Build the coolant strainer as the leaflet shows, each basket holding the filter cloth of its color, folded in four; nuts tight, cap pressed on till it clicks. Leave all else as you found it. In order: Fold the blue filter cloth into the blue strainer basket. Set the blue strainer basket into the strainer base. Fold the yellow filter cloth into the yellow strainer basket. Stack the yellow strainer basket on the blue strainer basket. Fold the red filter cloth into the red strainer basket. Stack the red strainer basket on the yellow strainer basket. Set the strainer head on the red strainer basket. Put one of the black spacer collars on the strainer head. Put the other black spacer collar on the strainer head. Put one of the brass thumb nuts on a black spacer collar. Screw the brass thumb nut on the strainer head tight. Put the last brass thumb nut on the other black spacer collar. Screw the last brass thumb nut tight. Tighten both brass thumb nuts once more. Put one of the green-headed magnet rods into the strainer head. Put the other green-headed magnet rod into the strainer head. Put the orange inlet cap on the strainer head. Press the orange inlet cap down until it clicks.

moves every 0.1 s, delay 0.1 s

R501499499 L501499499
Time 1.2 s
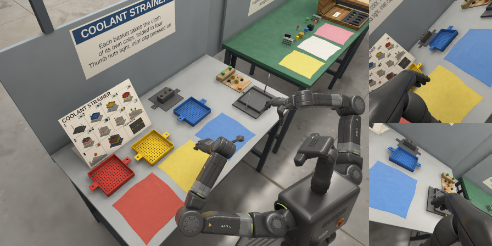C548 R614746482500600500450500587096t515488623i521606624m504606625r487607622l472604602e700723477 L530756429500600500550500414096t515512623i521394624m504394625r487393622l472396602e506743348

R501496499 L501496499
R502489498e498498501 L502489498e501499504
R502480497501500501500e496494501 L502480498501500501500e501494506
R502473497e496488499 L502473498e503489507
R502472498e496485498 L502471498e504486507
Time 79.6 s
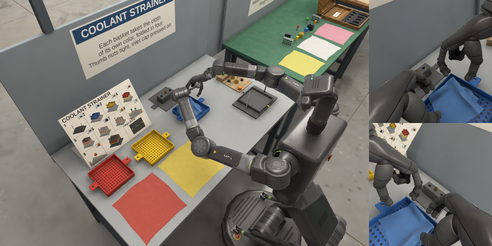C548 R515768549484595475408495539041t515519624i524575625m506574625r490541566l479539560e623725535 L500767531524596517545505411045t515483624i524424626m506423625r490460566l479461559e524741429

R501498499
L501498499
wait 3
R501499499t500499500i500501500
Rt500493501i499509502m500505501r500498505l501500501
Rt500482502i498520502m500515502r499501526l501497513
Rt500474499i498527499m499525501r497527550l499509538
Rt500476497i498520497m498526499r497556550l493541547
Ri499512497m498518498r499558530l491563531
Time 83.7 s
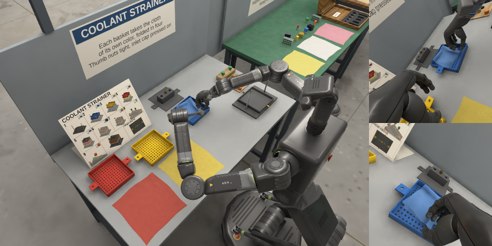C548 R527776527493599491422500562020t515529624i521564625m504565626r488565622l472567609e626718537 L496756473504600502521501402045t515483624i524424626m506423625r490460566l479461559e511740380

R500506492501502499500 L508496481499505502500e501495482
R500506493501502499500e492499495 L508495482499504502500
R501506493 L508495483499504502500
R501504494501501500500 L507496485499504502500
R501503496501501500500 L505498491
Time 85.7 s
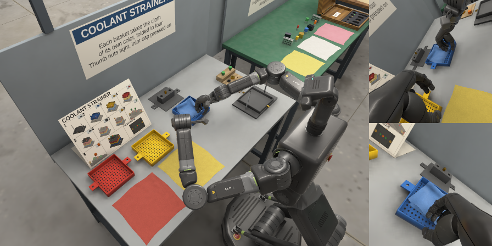C548 R526781523494600493424500565020t515529624i521564625m504565626r488565622l472567609e623719535 L500754462500600500512500401045t515483624i524424626m506423625r490460566l479461559e512738369

R502508500
R502510500
R502511500
R501510500
R501509500
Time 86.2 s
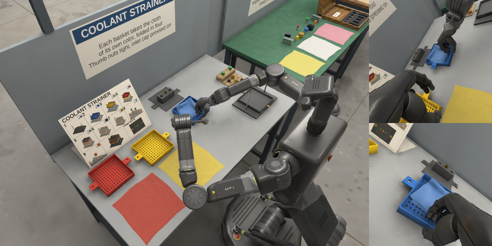C548 R526786523494600493424500565020t515529624i521564625m504565626r488565622l472567609e622722535 L500754462500600500512500401045t515483624i524424626m506423625r490460566l479461559e512738369

R501508500
R501507500
hold
hold
hold
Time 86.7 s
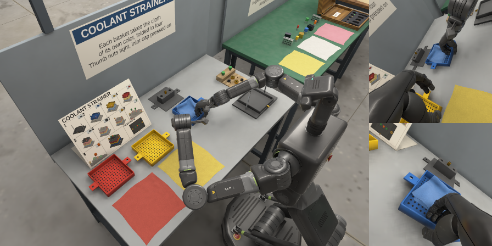C548 R526790523494600493424500565020t515529624i521564625m504565626r488565622l472567609e622724535 L500754462500600500512500401045t515483624i524424626m506423625r490460566l479461559e512738369

Rt500505500i500496500m500494500r500495500l500494500
hold
Rt500505500i500496500m500494499r500495500l500494500
Rt500505500i500495500m500494499r500495500l500494500
Rt500504500m500494500r500495500l500494500
Rt500504500i500495500r500495500l500494500
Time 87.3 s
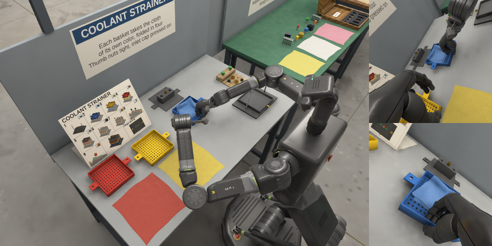C548 R526790523494600493424500565007t515536625i521558625m504557625r488558622l472559610e622724535 L500754462500600500512500401045t515483624i524424626m506423625r490460566l479461559e512738369

Rt500500499i500495500m500495500r500495500l501494500
Rt500499500i500495500r500495500l501494500
Ri500495500m500499500r500495500l501495500
Rt501510497i500495498m500497498r500496500l500498499
Rt504532485i499485492m501492495r500495498l500499499
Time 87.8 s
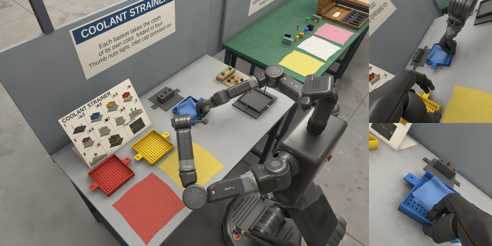C548 R526790523494600493424500565002t515535625i521552626m504552626r488551622l472550610e622724535 L500754462500600500512500401045t515483624i524424626m506423625r490460566l479461559e512738369

Rt507547470i498477485m501487492r501493496l501497499
R502499500t508550464i497473483m501485491r502491495l501497499
Rt508548466
Rr502493497
Rt507547467i498471483m501486492r501494497
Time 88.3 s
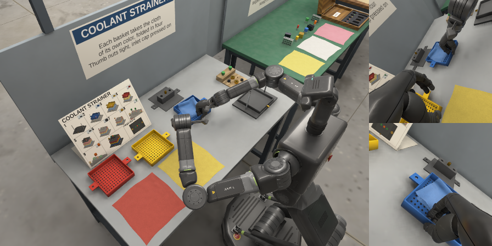C548 R526790523494600494424500565000t516539623i521552625m504550624r488548621l473548608e622724535 L500754462500600500512500401045t515483624i524424626m506423625r490460566l479461559e512738369

hold
R501499500
hold
hold
Ri498470482
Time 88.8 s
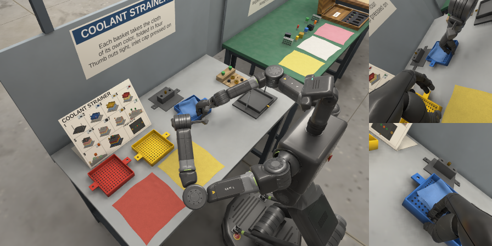C548 R526790523494600493424500565000t517540623i521553625m505550624r488548621l473547608e622724535 L500754462500600500512500401045t515483624i524424626m506423625r490460566l479461559e512738369

R501498500
R501496500
R502493500
R502491499
R502491499
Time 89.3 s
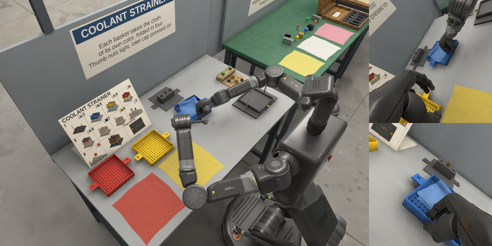C548 R526789523494600493424500565000t517540623i521553625m505550624r488548621l473547608e622724535 L500754462500600500512500401045t515483624i524424626m506423625r490460566l479461559e512738369

R502490499e499492499
R502488500t505546467i498469481
R502487500
R503488499
R503489499
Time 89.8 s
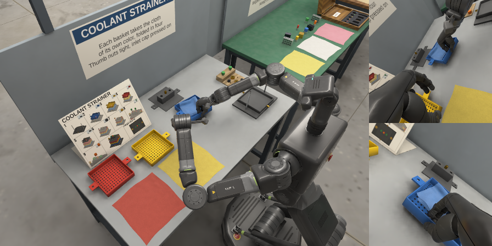C548 R527784523494600493424500565000t517540623i521553625m505550624r488548621l473547608e623720535 L500754462500600500512500401045t515483624i524424626m506423625r490460566l479461559e512738369

R502490500
R502491500t505545468m501485491
R502491500
hold
hold
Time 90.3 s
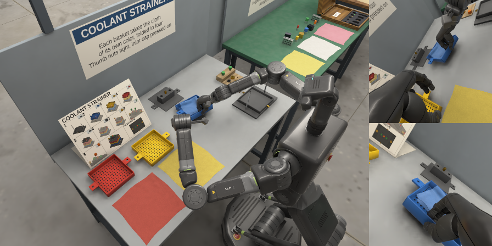C548 R527780522494600493424500565000t517541623i520554625m504550624r488548621l473548608e623719535 L500754462500600500512500401045t515483624i524424626m506423625r490460566l479461559e512738369

hold
R501498499502500501500
R501498499504500503500t504544469i498468480
R502499499506500504500
R503499500506500505500
R503499499507500505500
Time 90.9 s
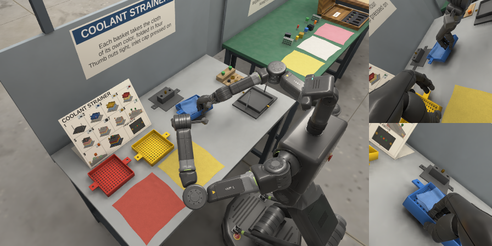C548 R527780522491600498424495565000t517541623i521554626m503550624r488548621l473548608e624718535 L500754462500600500512500401045t515483624i524424626m506423625r490460566l479461559e512738369

R502499499507500506500
R502499498508500506500e500499500
R502498499508500507500t503543471i497466479r501496498l501499500
R502497498508500507500
R502498499508500506500
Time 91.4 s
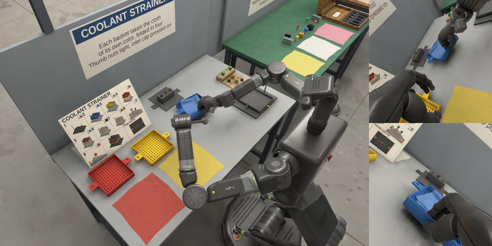C548 R527780522482598509425480563000t517541623i521554626m503550625r488548621l473548608e624719536 L500754462500600500512500401045t515483624i524424626m506423625r490460566l479461559e512738369

R503499499507500505500
R502499499507500505500
R502499499506500505500
R502498499505500505500
R502498499
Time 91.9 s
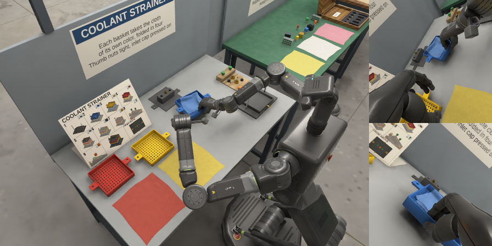C548 R527780522474594521427467560000t517541623i521554626m503550625r488548621l473548609e624721536 L500754462500600500512500401045t515483624i524424626m506423625r490460566l479461559e512738369

hold
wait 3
Rt502543471m502485490r500496498l501498499
hold
R503498501 B500501500
R503498502501500501500 B500503500
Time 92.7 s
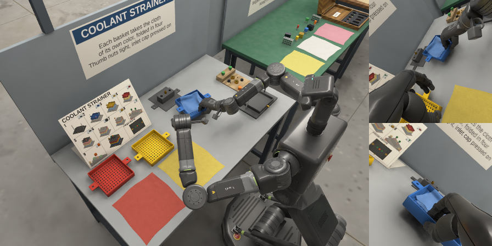C548 R527780522471593522428464559000t517541623i521554626m504550624r488548621l473547608e625721536 L500754462500600500512500401045t515483624i524424626m506423625r490460566l479461559e512738369

R504498503e502497501 B500504500
R504499503t501542472l502499499 B500504500
R505498504 B500505500
R506499505 B500506500
R507498506 B500507500
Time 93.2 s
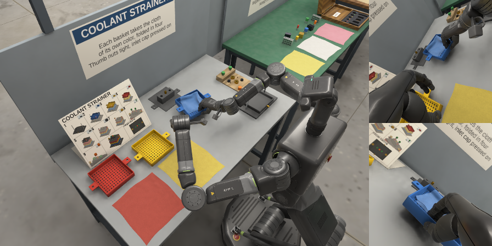C548 R527780522471593523428463559000t517541623i521554626m504550624r488547621l474547608e625721536 L498754461500600500512500401045t515483624i524424626m506423625r490460566l479461559e511738368

R507498506 B500508500
R507498506 B500509500
R508498507 B500509499
R509498508 B500510499
R510498509 B500511500
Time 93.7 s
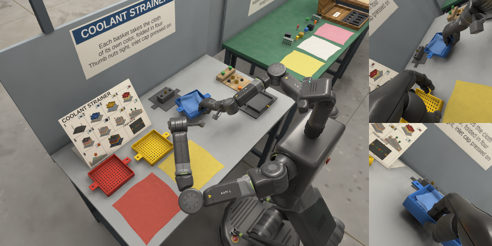C548 R527780522471593523428463559000t517541623i521554626m504550624r488547621l474548608e625721534 L495754458500600500512500401045t515483624i524424626m506423625r490460566l479461559e508738365

R509498509 B500512500
R510498509e510496505 B500512500
R511498510t500542473i497466478l500498499 B500513500
R511498510 B500514500
R511498511 B500514499
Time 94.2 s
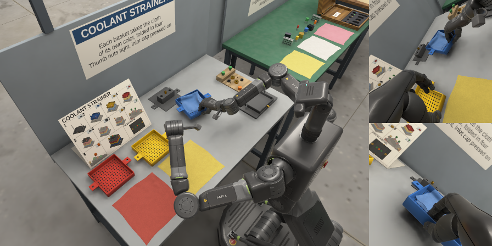C548 R527780522471593523428463559000t517541623i521554626m504550624r488547621l474547608e626720532 L491754453500600500512500401045t515483624i524424626m506423625r490460566l479461559e504738360

R512499512 B500515499
R513499512 B500515500
R513499512 B500516500
R513498512 B500516500
R513498513e514496504 B500516500
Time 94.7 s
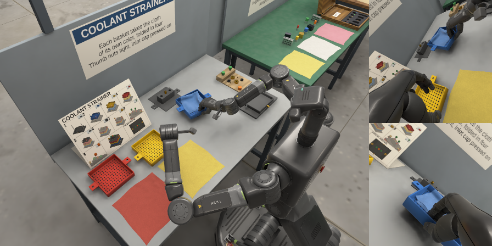C548 R527780522471593523429463559000t516541623i521554626m504550624r488547621l473547608e628720529 L486754448500600500512500401045t515483624i524424626m506423625r490460566l479461559e498738355

R513498513 B500517500
R514497514 B500517499
R514499513 B500518499
R514498513r501497499l502498499 L501499499 B500518500
R514498514 B500518500
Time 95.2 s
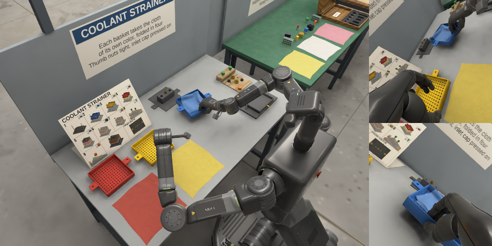C548 R528780523471593523429463560000t516541623i521554626m504550624r488547621l473547608e630719525 L480754442500600500511500401045t515483624i524424626m506423625r490460566l479461559e492738348

R514498513 B500517500
R514498514e514497502 B499518499
R514499514 B499518499
R514498513 B500518500
R514498513 B500518500
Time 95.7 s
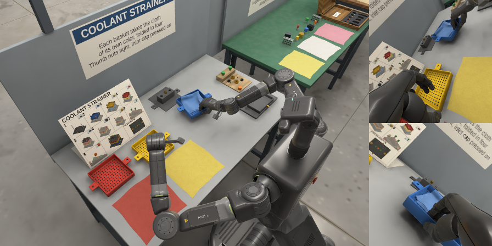C548 R528780523471593523429463560000t516541623i521554626m504550624r488547621l473547608e632718519 L474754435500600500511500401045t515483624i524424626m506423625r490460566l479461559e486738341

R513498514i497465477 B500518500
R513498514 B500517499
R514498513 B500517500
R514499513 B500517500
R513498512 B500516500
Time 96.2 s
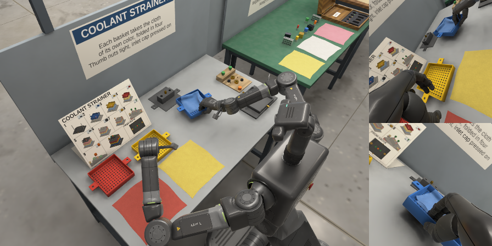C548 R528780523471593523429463560000t516541623i521554626m504550624r488547621l473547608e633719513 L467754428500600500511500401045t515483624i524424626m506423625r490460566l479461559e479738335

R512498511e512496500 B500516499
R512498512 B500515499
R512498511 B500515500
R512498511 B500515500
R512499511 B500515500
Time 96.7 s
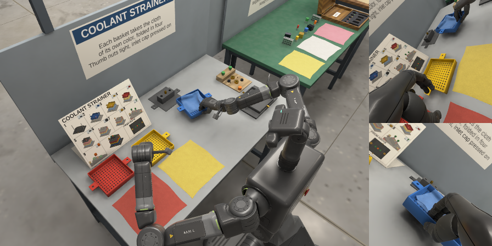C548 R528780523471593523429463560000t516541623i521554626m504550624r488547621l473547608e634718507 L462754423500600500511500401045t515483624i524424626m506423625r490460566l479461559e473738329

R511498510 B500513499
R510498509 B500512500
R510498510 B500512500
R509498509 B500512500
R508498508 B500511499
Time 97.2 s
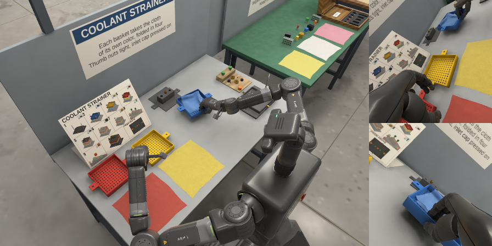C548 R528780523471593523429463560000t516541623i521554626m504550624r488547621l473547608e635718501 L457754417500600500511500401045t515483624i524424626m506423625r490460566l479461559e468738324

R508498506 B500510500
R507498506 B500509500
R507498506 B500508500
R507498506 B500508500
R506498504 B500507500
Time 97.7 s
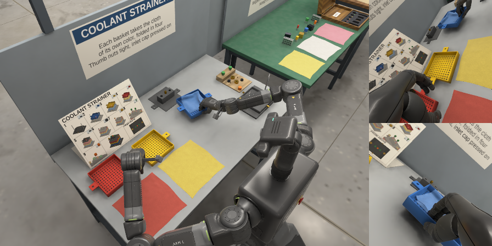C548 R528780523471593523429463560000t516541623i521554626m504550624r488547621l473547608e635719497 L453754413500600500511500401045t515483624i524424626m506423625r490460566l479461559e465738320

R505498504 B500506500
R504498503 B500505500
R504498503 B500504500
R503498502 B500503499
R503498501
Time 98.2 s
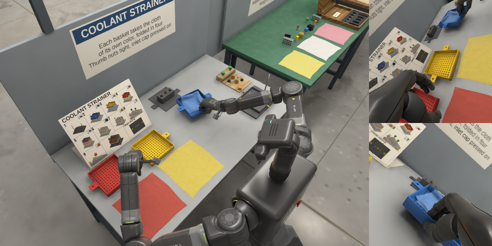C548 R528780523471593523429463560000t516541623i521554626m504550624r488547621l473547608e635719495 L451754411500600500511500401045t515483624i524424626m506423625r490460566l479461559e463738318

B500501500
hold
hold
hold
R503492500
R504485501500499500500
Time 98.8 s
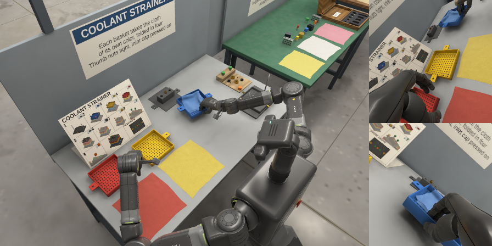C548 R529780523471593523429463560000t516541623i521554626m504550624r488547621l473547608e635719494 L451754411500600500511500401045t515483624i524424626m506423625r490460566l479461559e462738318

R506480501
R506481501499499500500
R507482501499499500500
R507482502499499500500
R508482501
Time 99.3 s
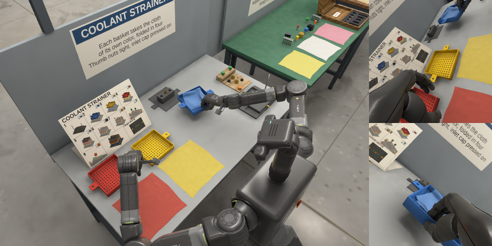C548 R531773524471593521428464560000t516541623i521554626m504550624r488547621l473547608e639715493 L451754411500600500511500401045t515483624i524424626m506423625r490460566l479461559e462738318

R509482501499499500500t501543472r500498499l502497499
R510482502
R510483502500499500500
R511484502500499500500e511492495
R512484503500498500500
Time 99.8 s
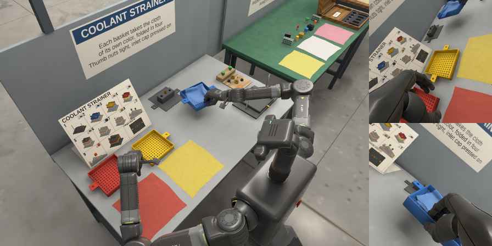C548 R535765525471594519427466559000t516541623i521554626m504550624r488547621l473546608e644712491 L451754411500600500511500401045t515483624i524424626m506423625r490460566l479461559e462738318

R513482503
R515482503
R517482503501499500500
R519482503
R520482504500498500500
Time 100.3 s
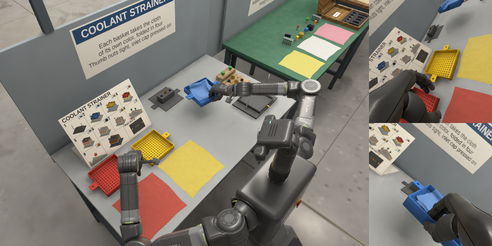C548 R542757527471594518426466558000t516541623i521554626m504550624r488547621l473546608e651710488 L451754411500600500511500401045t515483624i524424626m506423625r490460566l479461559e462739318

R521483504
R522483505
R524483504501499500500
R525484504501498500500
R526486504
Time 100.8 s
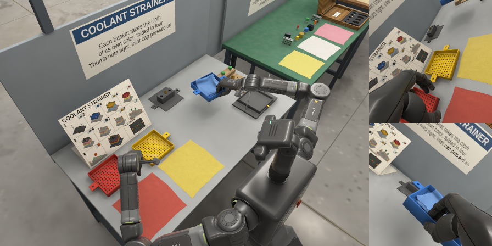C548 R552750529471594517424467556000t516541623i521554626m504550624r488547621l473546608e660713484 L451754411500600500511500401045t515483624i524424626m506423625r490460566l479461559e462739318

R526488505501498501500
R526489505
R526492505500499500500
R526493505500499500500
R526495505500498500500
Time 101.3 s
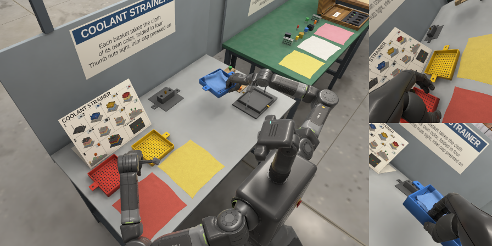C548 R565745532470594517423466554000t516541623i521554626m504550624r488547621l473546608e669719479 L451754411500600500511500401045t515483624i524424626m506423625r490460566l479461559e462739318

R526495505501498500500
R527496505501498500500
R527496505
R528496506500498500500
R528496506500498500500
